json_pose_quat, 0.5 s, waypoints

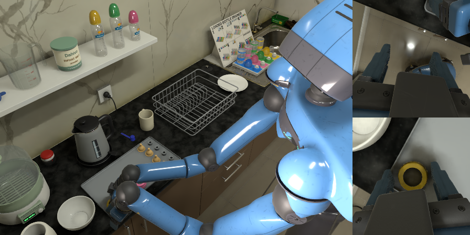R 709 28 34, 48 5 -88, 10 -99 0, 67. L 613 148 138, 26 -13 -96, -41 -91 1, 72. Base. Camera 306 690 1152, 13 -74 -66, -99 -16 -1
{"right": {"position": [0.709, 0.028, 0.034], "rotation": [0.012, -0.968, -0.049, -0.247], "gripper": 0.067}, "left": {"position": [0.613, 0.148, 0.138], "rotation": [0.038, 0.967, -0.205, 0.145], "gripper": 0.072}, "base": [0.000, 0.000, 0.000]}

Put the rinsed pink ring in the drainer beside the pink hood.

{"right": {"position": [0.710, 0.028, 0.032], "gripper": 0.038}}
